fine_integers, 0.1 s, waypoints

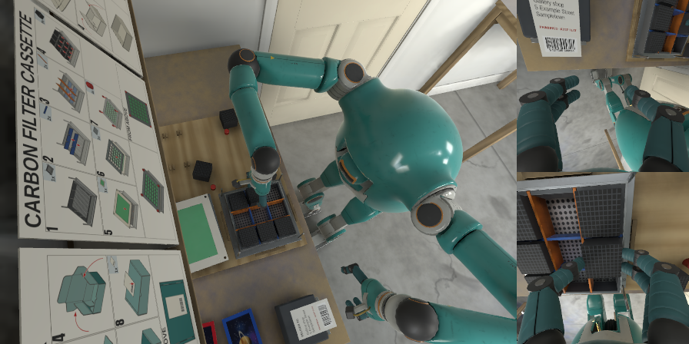R 455 -61 75, 0 2 -100, -14 -99 -2, 49, tips 0 -34 145, 12 32 147, -12 33 147. L 368 297 186, -1 -33 -94, -14 -94 33, 67, tips 0 43 145, 12 -42 147, -12 -42 147. Base. Camera 691 205 1004, -27 -32 -91, -90 42 11
45473,-6109,7472,-31174,2223,-23,4896,0,-3358,14537,1151,3243,14655,-1151,3254,14672,36756,29720,18559,27991,-1924,217,6732,0,4283,14538,1151,-4159,14653,-1151,-4160,14653,0,0,0

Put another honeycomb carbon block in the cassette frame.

45482,-6122,7017,-31177,2231,67,3429,0,-2071,14265,1152,2176,14455,-1152,2249,14491,36807,29697,18493,27984,-1921,96,6726,0,4246,14583,1151,-4188,14694,-1152,-4188,14693,35,-11,-2
